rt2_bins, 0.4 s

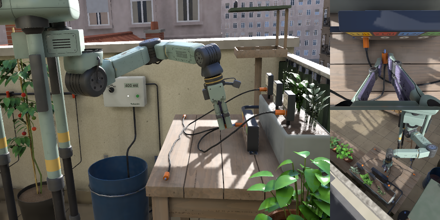R 696 -115 57, 23 -7 -97, -31 -95 0, 13. Base. Camera 315 -1188 401, 15 96 -25, 99 -17 -4

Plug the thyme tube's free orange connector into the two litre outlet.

0 147 122 122 135 149 128 254 128 128 128
